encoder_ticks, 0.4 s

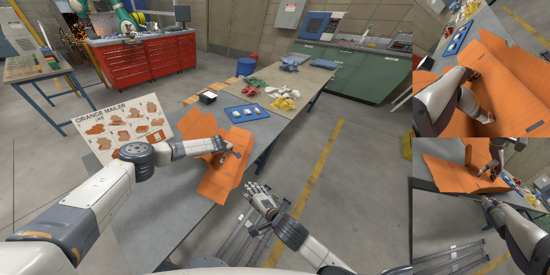R joints -30 42 -18 132 -6 -50 43, 340 -224 799, 14 2 -99, 98 12 14, 30, tips 56 104 75, 27 143 97, 4 153 102, -18 145 97, -40 123 85. L joints 68 -2 -100 56 49 -39 44, 619 -141 815, 2 -1 -100, -82 58 -3, 96, tips 16 11 123, 21 -106 124, 4 -106 125, -12 -107 122, -28 -103 103. Torso joints 744. Base. Head -2 45. Camera 129 -2 1459, 71 -3 -70, -4 -100 0
1709,2526,1839,3551,1985,1477,2540,30,56,104,75,27,143,97,4,153,102,-18,145,97,-40,123,85,2825,2023,910,2689,2602,1605,2549,96,16,11,123,21,-106,124,4,-106,125,-12,-107,122,-28,-103,103,744,0,0,2048,2020,2558

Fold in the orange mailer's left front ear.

1723,2478,1820,3548,1949,1444,2539,30,56,104,75,26,143,97,5,154,102,-18,144,98,-40,123,85,2817,2018,908,2677,2609,1611,2542,96,19,9,123,21,-106,124,6,-105,126,-12,-107,122,-28,-104,102,744,0,0,2048,2020,2558
